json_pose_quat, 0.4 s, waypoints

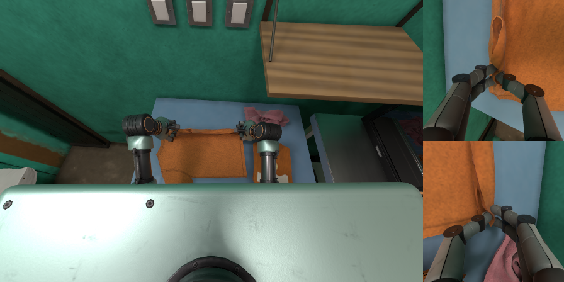R 482 -147 47, 52 24 -82, 85 0 53, 0, tips 0 -11 145, 12 3 147, -12 4 146. L 448 170 104, 42 -23 -88, -90 0 -43, 0, tips 0 11 144, 12 -2 147, -12 -2 146. Base. Head 0 65. Camera 113 0 695, 43 0 -91, -1 -100 0
{"right": {"position": [0.482, -0.147, 0.047], "rotation": [0.112, 0.651, 0.698, 0.278], "gripper": 0.000, "thumb": [0.000, -0.011, 0.145], "index": [0.012, 0.003, 0.147], "middle": [-0.012, 0.004, 0.146]}, "left": {"position": [0.448, 0.170, 0.104], "rotation": [0.077, -0.667, 0.703, -0.235], "gripper": 0.000, "thumb": [0.000, 0.011, 0.144], "index": [0.012, -0.002, 0.147], "middle": [-0.012, -0.002, 0.146]}, "base": [0.000, 0.000, 0.000], "head": [-0.007, 1.130]}

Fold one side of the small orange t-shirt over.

{"right": {"position": [0.468, -0.147, 0.042], "rotation": [0.159, 0.630, 0.689, 0.322], "thumb": [0.000, 0.013, 0.132], "index": [0.012, -0.018, 0.135], "middle": [-0.012, -0.014, 0.136]}, "left": {"position": [0.405, 0.169, 0.080], "rotation": [0.113, -0.654, 0.698, -0.270], "gripper": 0.001, "thumb": [0.000, -0.012, 0.132], "index": [0.012, 0.017, 0.136], "middle": [-0.012, 0.013, 0.137]}}
